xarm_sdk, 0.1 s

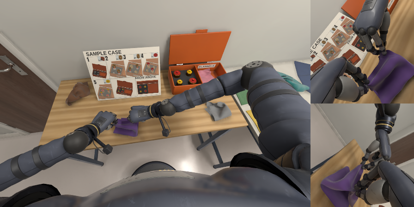R 393 66 941, 30 34 -89, -14 94 31, 0, tips 14 38 125, 25 46 124, 6 47 126, -10 43 56, -22 42 50. L 388 168 946, 27 0 -96, -81 55 -22, 0, tips 15 -39 124, 24 -52 126, 7 -53 125, -10 -40 65, -22 -39 59. Base. Head -8 58. Camera 119 -9 1526, 52 -7 -85, -14 -99 0
right.set_servo_cartesian([393.2, 65.7, 941.5, 160.5, 19.3, -178.4])
right.set_gripper_position(0)
right.move_thumb(14.4, 38.0, 125.0)
right.move_index(24.7, 46.3, 124.3)
right.move_middle(6.1, 47.2, 125.9)
right.move_ring(-10.0, 43.2, 55.8)
right.move_little(-21.9, 41.7, 50.5)
left.set_servo_cartesian([388.4, 168.2, 945.9, -166.9, 8.3, -122.1])
left.set_gripper_position(0)
left.move_thumb(14.8, -39.4, 124.2)
left.move_index(23.8, -52.4, 125.9)
left.move_middle(6.6, -52.7, 125.1)
left.move_ring(-9.9, -40.3, 64.6)
left.move_little(-21.7, -38.8, 58.5)
base.move(0.0, 0.0, 0.0)
head.move(-7.9, 58.0)

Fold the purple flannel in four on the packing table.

right.set_servo_cartesian([371.7, 63.9, 945.6, 160.5, 22.3, -178.0])
right.move_thumb(17.2, 62.3, 115.4)
right.move_index(20.0, 37.2, 120.5)
right.move_middle(4.8, 36.2, 119.4)
right.move_ring(-10.4, 42.7, 55.8)
right.move_little(-21.3, 41.1, 51.0)
left.set_servo_cartesian([369.1, 166.9, 948.9, -164.9, 9.7, -121.8])
left.move_thumb(15.1, -40.2, 124.2)
left.move_index(24.0, -50.3, 124.8)
left.move_middle(6.6, -53.3, 125.0)
left.move_ring(-9.9, -40.4, 64.0)
left.move_little(-21.5, -38.8, 58.6)
